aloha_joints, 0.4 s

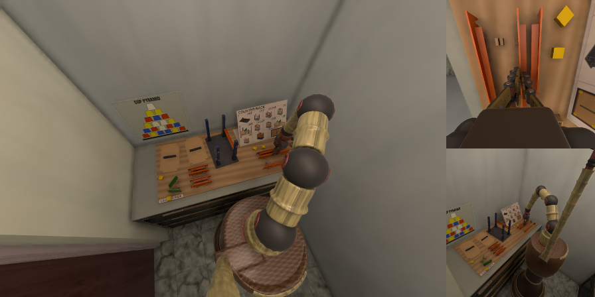R joints 39 42 34 78 1 26 -129, 502 -373 56, 0 0 -100, 100 0 0, 3. Torso joints 397. Base. Camera 45 167 1054, 51 -14 -85, -26 -96 0
[0.673, 0.731, 0.589, 1.365, 0.013, 0.451, -2.252, 0.02, 0.397, 0.000, 0.000, 0.000]

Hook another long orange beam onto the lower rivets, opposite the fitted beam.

[0.673, 0.689, 0.584, 1.392, 0.013, 0.470, -2.252, 0.00, 0.397, 0.000, 0.000, 0.000]
